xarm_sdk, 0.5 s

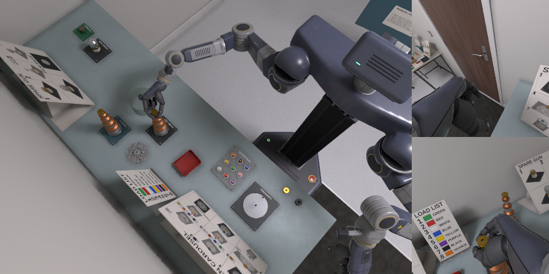R 479 -496 197, 48 69 -54, 82 -57 0, 4, tips 16 32 123, 17 56 123, 6 47 65, -10 42 57, -22 41 51. L 443 290 325, 29 -18 -94, -54 -84 0, 32, tips 16 -14 124, 15 -79 125, 6 -43 74, -10 -40 66, -21 -39 59. Base. Camera 671 -17 1300, -23 -24 -94, -71 70 0
right.set_servo_cartesian([478.8, -495.7, 197.4, -180.0, -57.3, 55.3])
right.set_gripper_position(37)
right.move_thumb(16.0, 32.1, 122.6)
right.move_index(17.0, 55.8, 123.2)
right.move_middle(6.2, 46.7, 65.0)
right.move_ring(-10.3, 41.8, 56.9)
right.move_little(-21.9, 41.2, 51.2)
left.set_servo_cartesian([442.7, 290.2, 324.9, -179.7, -20.2, -33.0])
left.set_gripper_position(287)
left.move_thumb(15.5, -13.8, 124.0)
left.move_index(14.6, -79.1, 125.2)
left.move_middle(6.0, -43.5, 74.2)
left.move_ring(-9.8, -40.2, 66.1)
left.move_little(-21.3, -38.7, 59.4)
base.move(0.0, 0.0, 0.0)

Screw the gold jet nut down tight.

right.set_servo_cartesian([477.0, -495.6, 197.9, -180.1, -57.2, 59.2])
right.set_gripper_position(98)
right.move_thumb(15.5, 28.8, 124.0)
right.move_index(15.2, 65.4, 125.3)
right.move_middle(6.3, 43.7, 73.9)
right.move_ring(-10.0, 40.1, 63.4)
right.move_little(-21.3, 39.3, 57.3)
left.set_servo_cartesian([442.8, 289.8, 325.0, -179.8, -20.3, -32.9])
left.set_gripper_position(285)
left.move_thumb(15.6, -13.9, 124.0)
left.move_index(14.6, -79.2, 125.2)
left.move_middle(6.2, -43.3, 73.7)
left.move_ring(-9.8, -40.2, 65.9)
left.move_little(-20.6, -39.0, 59.3)
